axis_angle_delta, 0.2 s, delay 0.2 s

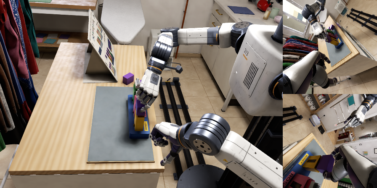R 524 12 172, 43 0 -90, 0 100 0, 34, tips 14 13 124, 15 80 125, 6 45 63, -11 43 56, -22 41 51. L 494 288 227, 35 5 -93, -14 99 0, 36, tips 15 -12 124, 15 -82 125, 7 -43 74, -10 -40 66, -21 -39 60. Base. Camera 637 719 796, -12 -77 -62, -99 8 9

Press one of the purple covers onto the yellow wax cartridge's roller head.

right position: 0.0 0.0 -1.1; gripper: 1.9; thumb: 0.1 2.2 -0.4; index: 0.2 -2.3 -0.4; middle: 0.0 0.0 0.0; ring: 0.0 0.0 0.0; little: 0.1 -0.1 0.1
left position: 0.0 0.0 0.0; gripper: 3.6; thumb: 0.0 0.0 0.0; index: 0.0 0.0 0.0; middle: 0.0 0.0 0.0; ring: 0.0 0.0 0.0; little: 0.0 0.0 -0.1
base: 0.0 0.0 0.0
